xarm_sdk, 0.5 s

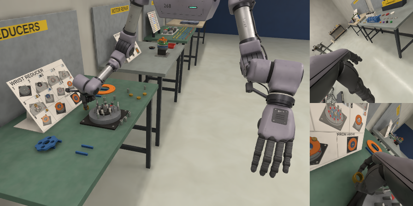R 227 -499 44, 0 0 -100, -87 -50 0, 15, tips 14 25 124, 22 66 125, 5 43 70, -11 40 63, -27 38 56. L 593 425 300, 0 0 -100, -100 0 0, 96, tips 15 12 123, 26 -105 124, 5 -106 125, -16 -106 122, -40 -102 103. Base. Camera 1140 360 692, -81 -36 -46, -42 91 3
right.set_servo_cartesian([226.6, -499.1, 43.5, 179.9, -0.1, -60.3])
right.set_gripper_position(131)
right.move_thumb(14.5, 25.1, 124.0)
right.move_index(22.2, 66.4, 125.3)
right.move_middle(5.0, 43.4, 70.2)
right.move_ring(-11.4, 39.8, 62.5)
right.move_little(-27.1, 37.6, 56.3)
left.set_servo_cartesian([592.5, 424.8, 299.9, 180.0, 0.0, -90.0])
left.set_gripper_position(850)
left.move_thumb(15.0, 12.0, 123.1)
left.move_index(25.9, -105.4, 124.4)
left.move_middle(5.0, -106.2, 125.3)
left.move_ring(-16.1, -106.3, 121.7)
left.move_little(-39.7, -102.0, 103.2)
base.move(0.0, 0.0, 0.0)

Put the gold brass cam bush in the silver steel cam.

right.set_servo_cartesian([224.4, -432.3, 130.6, 180.0, 0.1, -52.9])
right.set_gripper_position(2)
right.move_thumb(15.9, 35.8, 122.0)
right.move_index(21.3, 56.8, 122.8)
right.move_middle(5.0, 43.5, 64.3)
right.move_ring(-11.4, 40.8, 56.9)
right.move_little(-27.1, 38.6, 52.5)
left.set_servo_cartesian([592.5, 424.7, 299.9, 180.0, 0.0, -90.0])
base.move(0.0, -0.1, 0.0)
